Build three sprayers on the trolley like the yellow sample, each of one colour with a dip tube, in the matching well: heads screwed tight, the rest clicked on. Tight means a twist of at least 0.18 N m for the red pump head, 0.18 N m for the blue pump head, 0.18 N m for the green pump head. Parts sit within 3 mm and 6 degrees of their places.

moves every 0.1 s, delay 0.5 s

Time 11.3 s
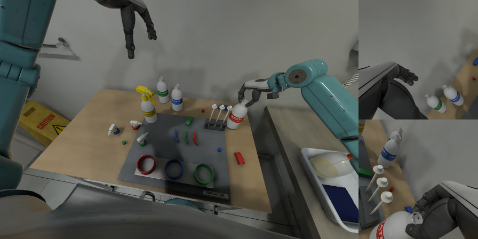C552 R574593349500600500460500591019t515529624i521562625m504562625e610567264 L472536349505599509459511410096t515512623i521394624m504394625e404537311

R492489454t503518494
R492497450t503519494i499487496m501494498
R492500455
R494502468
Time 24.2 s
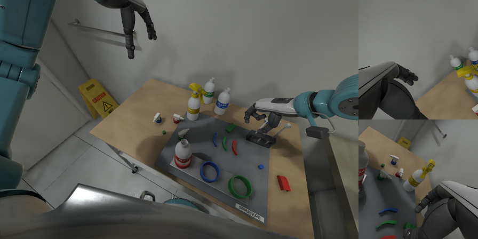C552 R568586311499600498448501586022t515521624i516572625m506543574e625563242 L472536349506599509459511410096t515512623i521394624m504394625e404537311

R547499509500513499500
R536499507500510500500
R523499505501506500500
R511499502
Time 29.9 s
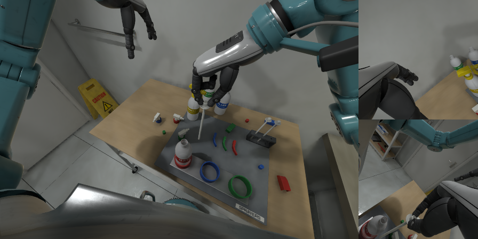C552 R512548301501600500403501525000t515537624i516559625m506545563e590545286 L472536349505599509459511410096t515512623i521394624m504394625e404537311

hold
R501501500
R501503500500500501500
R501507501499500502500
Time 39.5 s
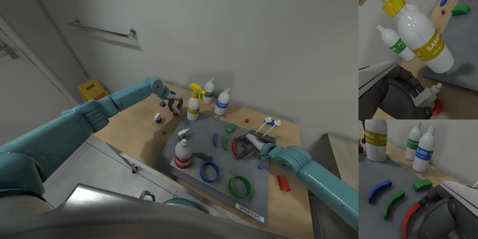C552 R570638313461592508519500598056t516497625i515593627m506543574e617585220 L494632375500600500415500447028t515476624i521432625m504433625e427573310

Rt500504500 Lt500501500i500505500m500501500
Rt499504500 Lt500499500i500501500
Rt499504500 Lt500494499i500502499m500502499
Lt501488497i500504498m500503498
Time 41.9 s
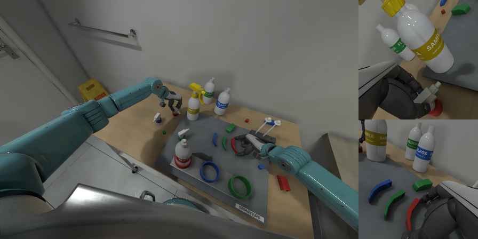C552 R570638313461592508519500598043t515515625i515601625m506543574e616585220 L494632375500600500415500447013t516469624i520440625m504442625e427573310

R492486502t500502500 L500487498e497491504
R497496501i500509498
Rt500502500
Rt500502500
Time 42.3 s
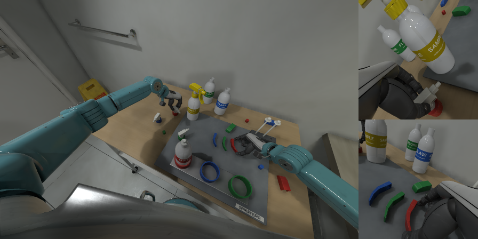C552 R570635313461592508519500598038t515516624i516593627m506543574e617584220 L494630375500600500416500446013t516469624i520440625m504442625e426572310

R500500500 L500500500
Rt500502500
hold
hold
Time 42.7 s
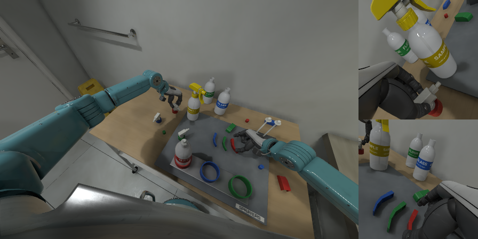C552 R567629314463592510518496598036t515518624i516594627m506543575e618583222 L494624374499600496417497445013t516469624i520440625m504442625e425569311

hold
Rt500498500i500498501m500500499
Rt501503499i500494501m500500498
Rt500501500i500496500m500500499
Rt500500501i500497499m500500501
Rt500499500i500498499m500500501
Rt499500500i500496500
Rt500501500i500494500
Ri500494500 Lt499488497
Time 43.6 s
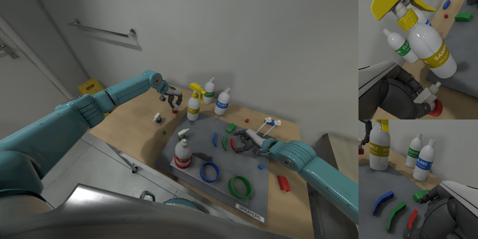C552 R567629314463592510518497598036t515520624i516598626m506544574e618583222 L494624374499600496417497445013t516469624i520440625m504442625e425569311

Rt500501500i499495500
Rt500502500i499495500
Ri500495500
Rt500502500i500495500
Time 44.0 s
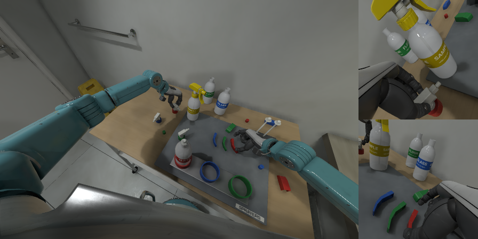C552 R567629314463592510518497598033t515521624i516594625m506543574e618583222 L494624374499600496417497445013t516469624i520440625m504442625e425569311

Rt500503500i500495500
Ri500495500
Rt500503500i500495500
Rt500503500i500495500
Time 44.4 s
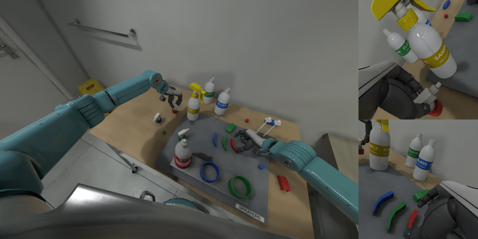C552 R567629314463592510518497598028t515522624i515587625m506543574e618583222 L494624374499600496417497445013t515469624i520440625m504442625e425569311

Rt500503500i500495500
Rt500504500i500495500
Rt500504500i500495500
Rt500504500i500495500
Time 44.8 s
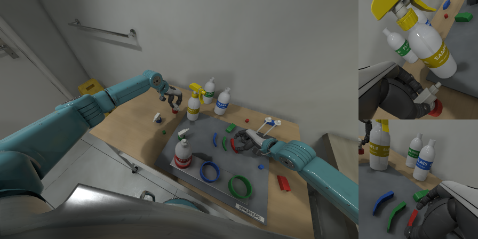C552 R567629314463592510518497598023t515525624i515581625m506543574e618583222 L494624374499600496417497445013t515469624i520440625m504442625e425569311

Rt500504500i500495500
Ri500495500
Rt500504500i500495500
Rt500504500i500495500
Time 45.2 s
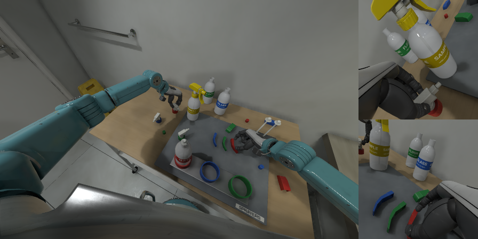C552 R567629314463592510518497598016t515528625i515575625m506543574e618583222 L494624374499600496417497445013t515469624i520440625m504442625e425569311

Rt500504500i500495500
Rt500504500i500495500
Rt499504500i500494500
Rt499504500i500494500
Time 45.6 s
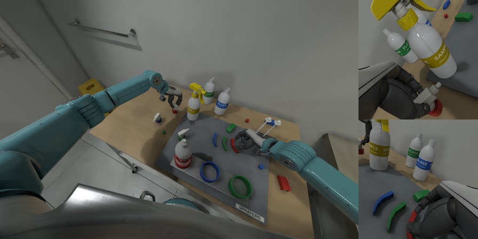C552 R567629314463592510518497598009t515533625i515569625m506543574e618583222 L494624374499600496417497445013t515469624i520440625m504442625e425569311

Rt500505500i501494500
R500499500t500497500i500499500
R500494500500499499500t500488500i499507500
R500488501499497497500t500482500i499513500
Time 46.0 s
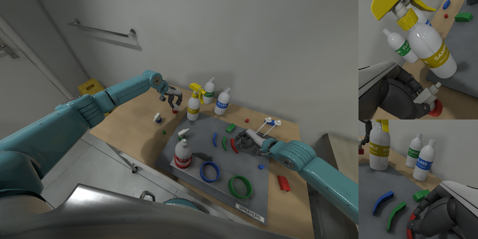C552 R567629314463592510518497598002t515537625i515564626m506543574e618583222 L494624374499600496417497445013t515469624i520440625m504442625e425569311

R502481502499493494500t500480500i499517500
R503477504498490492500t500480500i500518500
R504486505497489491500t500481500i500519500
R504501505497489491500t500481500i500519500
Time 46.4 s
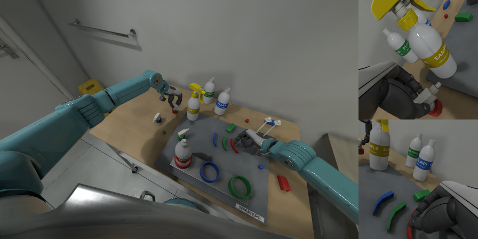C552 R567629314463592510518497598000t515541625i516558626m506543574e618583222 L494624374499600496417497445013t515469624i520440625m504442625e425569311

R504511504498491493500t500481499i500518499
R502513502499494496500t500481499i500517499
R500509500500497498500t500485498i500513498
hold
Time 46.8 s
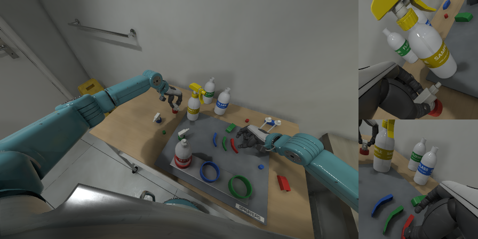C552 R568622315469595506510497599024t515520625i515574626m506544574e620580226 L494624374499600496417497445013t515469624i520440625m504442625e425569311

hold
hold
R500506501t500506501i500498500
R500513501t500509501i500496501
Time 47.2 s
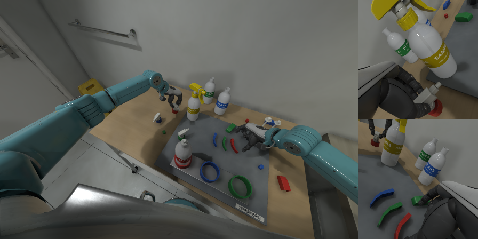C552 R570625316479598499497500600059t515497625i515598625m506544574e620579230 L494624374499600496417497445013t515469624i520440625m504442625e425569311

R500521500i500496501
R500525500t500506500i500492501
R500522500t500506500i500492501
R500516500t500506500
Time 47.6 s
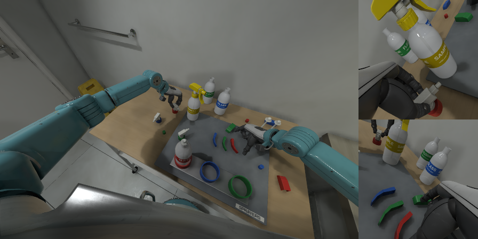C552 R570626316479598499496500600072t515488623i515605624m506544574e620579230 L494624374499600496417497445013t515469624i520440625m504442625e425569311

R500508500t500506500i500495500
Rt500507500i500496500
R500500500t500506500i500496500
Rt500501500i500499500
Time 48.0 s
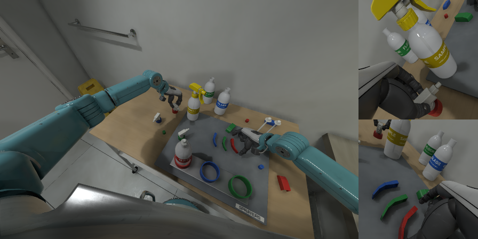C552 R570635316479598499496500600058t515498624i515598625m506544574e618582229 L494624374499600496417497445013t515469624i520440625m504442625e425569311

Rt500504500i500495500m500500499 Lt501488497m500505498
Rt501509501i501490501m500500497
Rt501513500i501487501
Rm500500497
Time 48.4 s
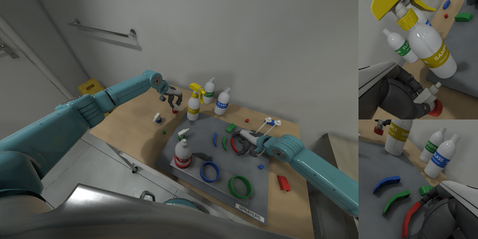C552 R570638316479598499496500600048t515505624i515592625m506544574e617584229 L494624374499600496417497445013t515469624i520440625m504442625e425569311

Rt500513499i500488500m500500497
R500498500m500500497 L500498500499499500500
R500493500t500512500m500500497 L500495500497498501500
R497485502t501512500m500500497 L500488499494496501500
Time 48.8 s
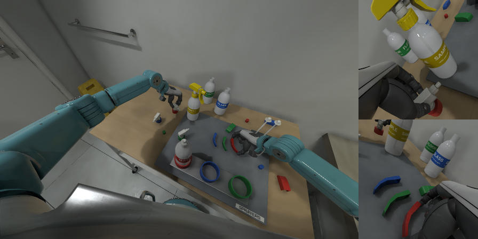C552 R570638316479598499496500600046t515506624i515590626m506544573e617584229 L494624374499600496417497445013t515469624i520440625m503442625e425569311

R491476504502499498500 L500482499490493501500
R481470507506497495500m500500497 L500477499487491502500
R468467510510496492500 L501474498486490503500
R460467513513495490500m500500497 L501473498485490503500
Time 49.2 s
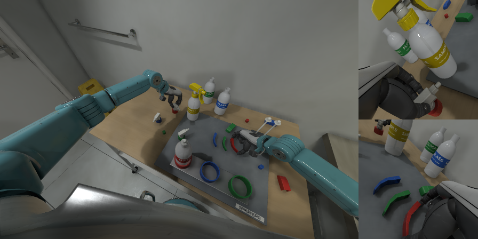C552 R570637316479598499496500600045t515507624i515590626m506544569e617584229 L494623374499600495417497444013t515469624i520440625m503442625e425569311

R455467515514494488500 L500474498485490502500
R454467515515493488500 L500475498485490502500
R454467515515493488500m500501499e471510535 L500475497485490503500
R455468515515494488500e469507537 L500478493484490503500
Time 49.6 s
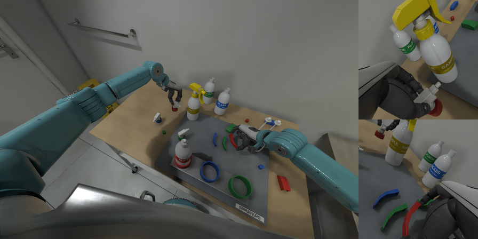C552 R565627319484599505493494600045t515506624i515590625m506544566e617583231 L494616373498598480423486437013t515469624i520440625m503442625e428565314

R454468515515494488500e466505537 L500485487485489503500
R454468515515494488500 L500492482485489503500
R454469515514494489500 L499497478485490503500
R457475513512494490500 L500499475484490502500
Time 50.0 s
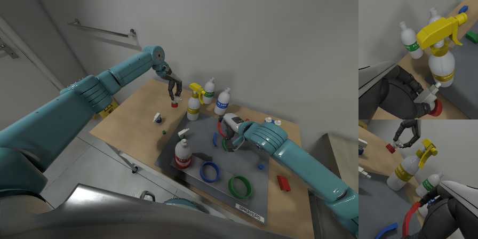C552 R547613326499597524482476595045t515506624i515590625m506544563e607590243 L494605371499591459434469432013t515469624i520440625m503442625e435557317

R462484511510495492500 L500500474484490502500
R470493508506497495500 L500500475485490502500
R480500504 L500501476486490502500
R489503501501500500500 L500500480488492502500e490505497
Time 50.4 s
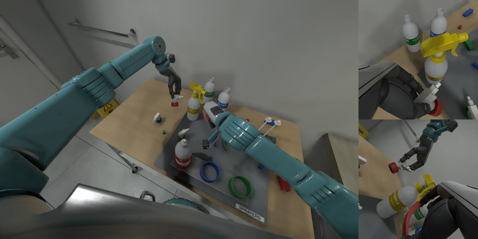C552 R528599333513589544469461587046t515506624i515590625m506545563e593592258 L494599364503580441446451431013t515469624i520440625m503442625e439553318

L500500486492495502500
L500500492495497501500
hold
hold
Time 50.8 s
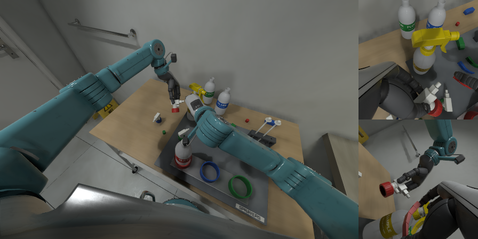C552 R514593338519582555460456580046t515506624i515590625m506545563e580591268 L494598353510566426458435437013t515469624i520440625m503442625e435556317

hold
R500501501499499502500
R500502502499499505500e506499498
R500503503499499507500
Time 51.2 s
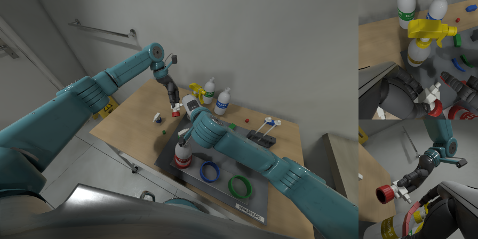C552 R512594338519581555460455580046t515506624i515590625m506545563e577592268 L494598348515558420464428441013t515469624i520440625m503442625e432558316

R499504502499498508500
R498504502498498507500
R496503501499499504500
R495502501
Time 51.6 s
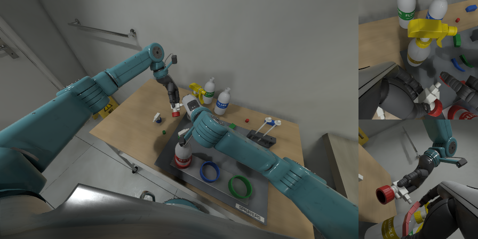C552 R512594338517582555460455580046t515506624i515590625m506545563e578592268 L494598348515558420464428441013t515469624i520440625m503442625e432558316

R494502500
R494502500
R494502500
R494502500
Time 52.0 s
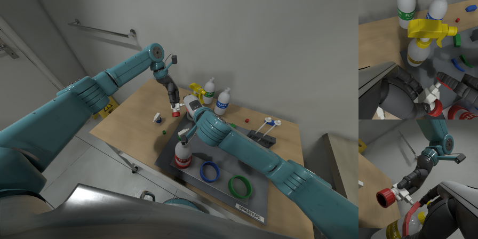C552 R511596339507584553463452580046t515506624i515590625m506545563e580592266 L494598348515558420464428441013t515469624i520440625m503442625e432558316

R494502500
R494502500
R495501501
R495501501
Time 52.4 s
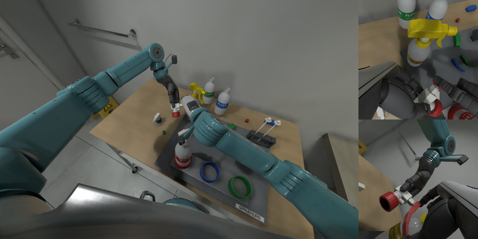C552 R509597339507584554463452580046t515506624i515590625m506545563e578593266 L494598348515558420463428441013t515469624i520440625m503442625e432558316

R495501500
R495502500
R497501500
R501500500
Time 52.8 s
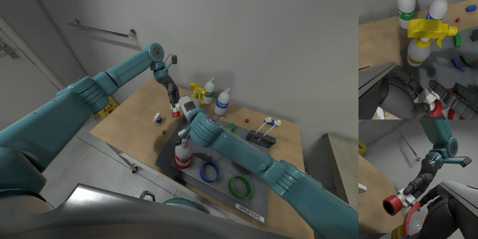C552 R506597339507584554463452580046t515506624i515590625m506545563e576593267 L494598348515558420463428441013t515469624i520440625m503442625e432558316

R503499500 L501499499
R503499500
hold
hold
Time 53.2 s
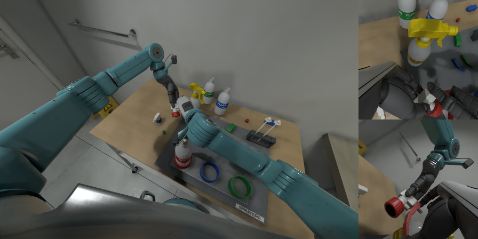C552 R505598340507584554464452580046t515506624i514589625m506545563e574594267 L494598348515558420464428441013t515469624i520440625m503442625e432558316

hold
Rt500506500i500495500
Rt500499500i500501500
hold
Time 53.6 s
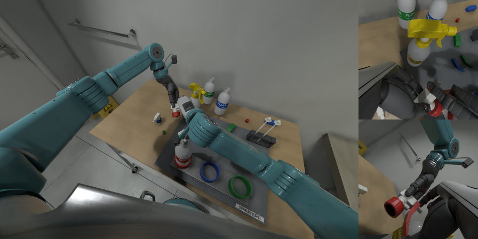C552 R506598339507584554463452580046t515506624i515590625m506545563e575594267 L494598348515558420464428441013t515469624i520440625m503442625e432558316

R500499499t500498500i500501500 Lt499488496m501505498
R500495497t500498500i500502500
R499490494t500497500i500503500
R498485490t500492500i500507500m500499505
R498482488i500504500m500499506
R499485490m500500506
R500490494m500500506
